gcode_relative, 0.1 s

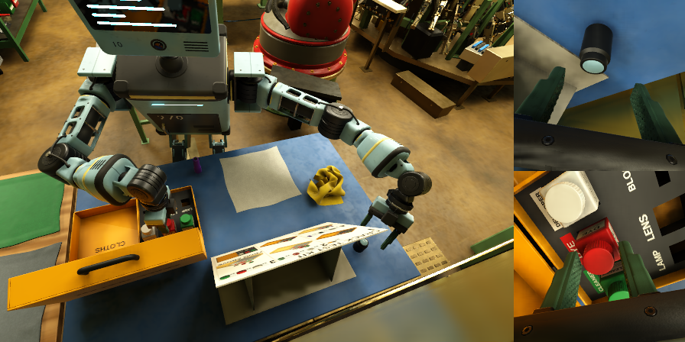R 526 -20 85, 3 -1 -100, -100 -2 -3, 40. L 595 618 84, 39 -35 -85, 67 74 0, 69. Base. Camera 880 196 812, -60 8 -80, 6 100 6

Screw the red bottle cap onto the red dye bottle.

T1 G91 G1 X-0.1 Y0.1 Z-0.4 A-0.2 B-0.1 C4.3 S39.8
